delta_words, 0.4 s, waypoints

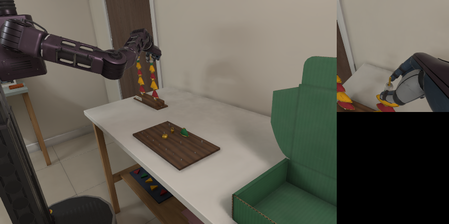R -107 203 1237, -29 82 49, 82 -5 57, 14, tips 14 21 106, 12 59 107, 6 37 56, -8 35 50, -18 34 45. Base. Camera 458, -3 38 93, 100 9 0

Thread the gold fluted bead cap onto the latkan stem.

R right 0 open 45t498469498i500529497m500500506r500499505l501499503 B500500500
